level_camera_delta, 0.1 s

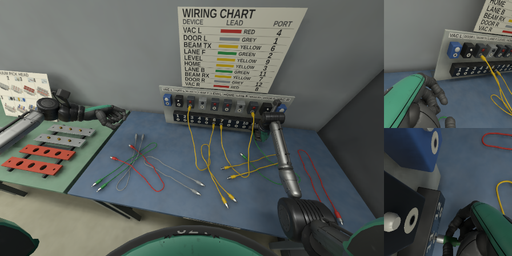R 335 529 489, -38 71 60, 79 59 -20, 2, tips 15 34 107, 19 56 109, 7 46 63, -10 43 55, -22 42 51. L -291 378 393, 73 65 -21, -24 -5 -97, 11, tips 17 -28 106, 17 -66 108, 6 -43 74, -10 -40 66, -22 -39 60. Base. Head 0 45. Camera 595, 0 72 70, 100 0 0

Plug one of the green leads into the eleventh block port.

R500497511500500500498t504520488i504480486m500500500r500500500l501500501 L500501501500500500501t500501500i500500500m500500500r500500500l500500500 B500500500 E500499
